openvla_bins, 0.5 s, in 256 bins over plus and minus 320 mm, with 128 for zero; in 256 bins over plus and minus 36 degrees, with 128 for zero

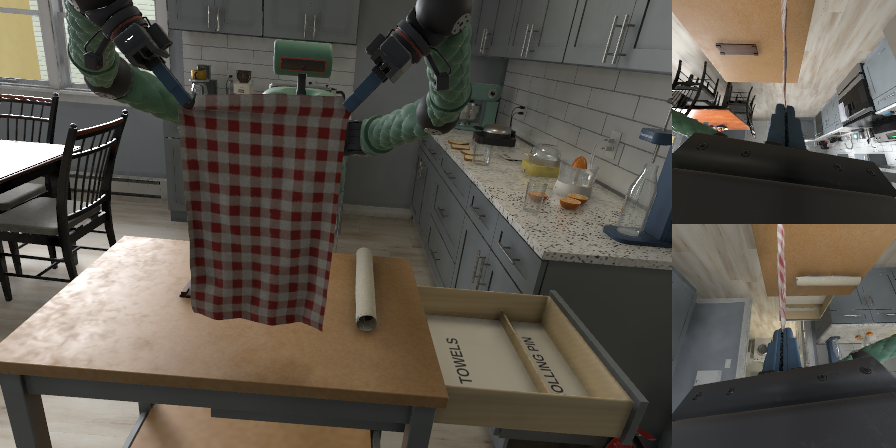R -265 -219 780, 58 76 30, -15 -26 95, 2. L 27 -207 777, -70 66 28, -17 23 -96, 2. Base. Camera 1473, 8 -92 -37

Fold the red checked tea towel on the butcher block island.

127 140 157 128 128 128 0 127 141 157 129 127 129 0 128 128 128
